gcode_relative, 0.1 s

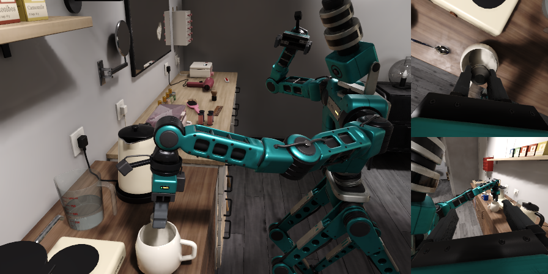R 252 -87 447, 24 97 -7, 96 -23 17, 94. L 589 511 146, 15 8 -99, 27 -96 -4, 34. Camera 411 1063 609, 11 -90 -42, -99 -13 0

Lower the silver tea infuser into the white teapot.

T2 G91 G1 X1.5 Y0.5 Z-10.2 A0.0 B0.3 C0.0 S0.0
